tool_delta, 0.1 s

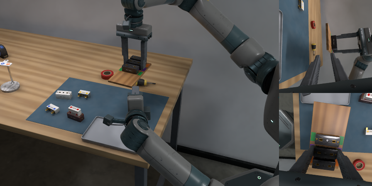R -20 584 1043, 0 100 0, -91 1 42, 65. L -13 608 863, -2 16 99, -4 -99 16, 31. Camera 761, 0 57 82, 100 0 0

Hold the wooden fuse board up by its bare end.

R496506486500500463490 L507517492482500503500
